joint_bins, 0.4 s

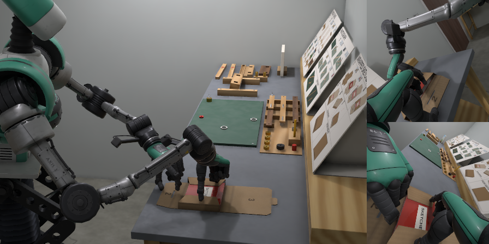R joints 34 24 -16 95 52 -82 -34, 542 -157 31, 1 0 -100, 57 82 0, 69, tips 15 -9 122, 15 105 124, 6 44 74, -10 40 66, -22 39 60. L joints 49 28 -71 109 32 -41 19, 433 -119 21, 18 -29 -94, -48 81 -34, 42, tips 17 -7 117, 15 -85 117, 6 -44 74, -10 -40 66, -21 -39 59. Torso joints 233. Base. Camera 290 -1422 724, 13 93 -35, 99 -15 -2

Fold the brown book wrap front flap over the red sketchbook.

128 128 128 129 128 128 128 171 128 128 128 128 128 127 128 128 128 128 128 128 128 128 128 132 129 131 133 132 122 129 106 126 128 128 128 128 128 128 128 128 128 128 128 128 128 128 128 128 128 128
